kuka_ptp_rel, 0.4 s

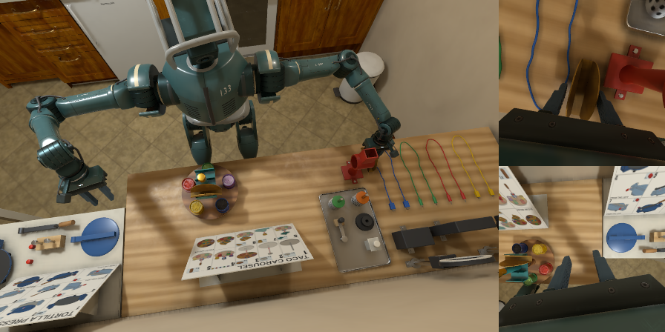R joints 116 82 -89 116 -83 94 23, 407 -369 1144, 33 6 -94, 21 -98 1, 41. L joints 119 109 -135 77 -89 61 -30, 268 675 840, 20 0 -98, 0 -100 0, 54. Torso joints 419. Base. Camera 660 87 1920, -36 3 -93, 12 99 -2

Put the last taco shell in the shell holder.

L: GRIP(42.0)
